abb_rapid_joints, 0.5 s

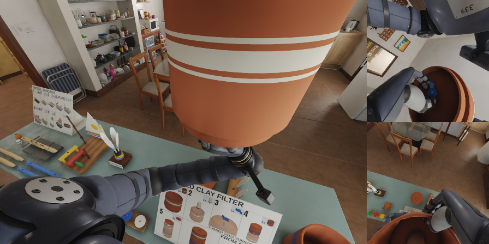R joints 131 0 -78 59 115 -103 76, 432 106 748, -41 26 -88, 91 1 -42, 3, tips 13 37 122, 22 52 126, 5 58 126, -12 57 123, -27 49 109. L joints 36 9 -53 104 32 101 -12, 340 92 641, 2 5 100, 63 -78 3, 31, tips 16 -24 125, 23 -70 126, 7 -70 125, -10 -40 66, -21 -39 60. Torso joints 921. Base. Head 31 41. Camera 123 43 800, 64 39 -66, 52 -86 0
T_ROB_R: MoveAbsJ [131.2,0.3,-77.8,59.0,114.7,-102.8,76.3], vmax, fine, tool0;
T_ROB_R: g_MoveTo 3.3;
T_ROB_R: Set_thumb [12.7,36.7,122.4];
T_ROB_R: Set_index [21.8,52.0,126.0];
T_ROB_R: Set_middle [5.2,57.9,126.1];
T_ROB_R: Set_ring [-12.5,56.7,122.5];
T_ROB_R: Set_little [-27.0,49.2,109.2];
T_ROB_L: MoveAbsJ [36.4,8.7,-52.7,104.3,32.1,101.4,-12.3], vmax, fine, tool0;
T_ROB_L: g_MoveTo 31.2;
T_ROB_L: Set_thumb [15.7,-23.6,124.6];
T_ROB_L: Set_index [23.3,-70.1,125.9];
T_ROB_L: Set_middle [6.8,-69.6,125.4];
T_ROB_L: Set_ring [-9.7,-40.4,66.1];
T_ROB_L: Set_little [-20.9,-38.9,59.7];
Set_torso [920.6];
Set_base [0.0,0.0,0.0];
Set_head [31.1,41.2];

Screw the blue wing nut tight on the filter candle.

T_ROB_R: MoveAbsJ [131.1,-0.7,-77.7,56.2,116.1,-104.9,75.5], vmax, fine, tool0;
T_ROB_R: g_MoveTo 0.0;
T_ROB_R: Set_thumb [20.7,72.4,103.5];
T_ROB_R: Set_index [18.6,26.3,112.2];
T_ROB_R: Set_middle [5.2,44.1,119.6];
T_ROB_R: Set_ring [-11.4,48.8,119.3];
T_ROB_R: Set_little [-26.5,48.1,108.8];
T_ROB_L: MoveAbsJ [27.9,17.2,-37.2,109.6,6.7,85.1,-48.7], vmax, fine, tool0;
T_ROB_L: g_MoveTo 30.9;
T_ROB_L: Set_thumb [14.1,-24.3,124.6];
T_ROB_L: Set_index [24.2,-70.1,124.9];
T_ROB_L: Set_middle [6.8,-69.7,125.3];
T_ROB_L: Set_ring [-9.7,-40.7,66.0];
T_ROB_L: Set_little [-20.7,-38.8,59.7];
Set_torso [921.9];
Set_base [0.1,0.0,0.0];
